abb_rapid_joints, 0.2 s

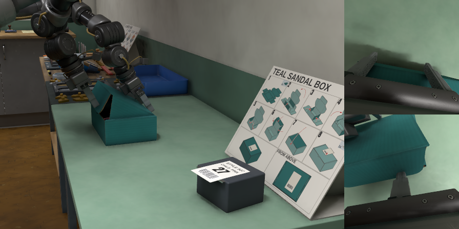R joints 117 -15 -118 116 -66 -11 42, 457 20 128, 47 -3 -88, -6 -100 0, 0. L joints 99 12 -117 88 -56 -20 -18, 661 102 83, 52 -3 -86, -6 -100 0, 110. Torso joints 696. Base. Camera 151 -1279 463, 39 88 -27, 91 -40 1
T_ROB_R: MoveAbsJ [117.2,-15.3,-117.8,115.5,-66.3,-11.2,41.9], vmax, fine, tool0;
T_ROB_R: g_MoveTo 0.0;
T_ROB_L: MoveAbsJ [99.0,12.1,-116.6,88.3,-56.0,-20.2,-18.3], vmax, fine, tool0;
T_ROB_L: g_MoveTo 109.9;
Set_torso [695.8];
Set_base [0.0,0.0,0.0];

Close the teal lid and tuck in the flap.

T_ROB_R: MoveAbsJ [115.4,-14.7,-119.4,112.9,-65.4,-12.1,38.9], vmax, fine, tool0;
T_ROB_L: MoveAbsJ [98.8,12.2,-116.8,88.6,-55.7,-21.0,-18.3], vmax, fine, tool0;
T_ROB_L: g_MoveTo 110.0;
